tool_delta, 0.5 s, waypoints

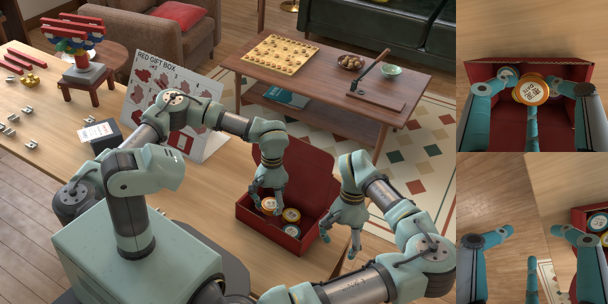R 306 925 676, 3 99 -16, -16 16 97, 70, tips 0 -43 146, 37 22 146, -37 22 146. L 129 966 844, 4 99 -14, -98 6 16, 52, tips 0 34 146, 30 -17 146, -30 -17 146. Base. Camera 1806, 0 67 74, 100 0 0

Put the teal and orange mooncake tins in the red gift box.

R500500500500500500501t500500500i500500500m499500500 L492505563500500500485t499486495i486508496m516509495
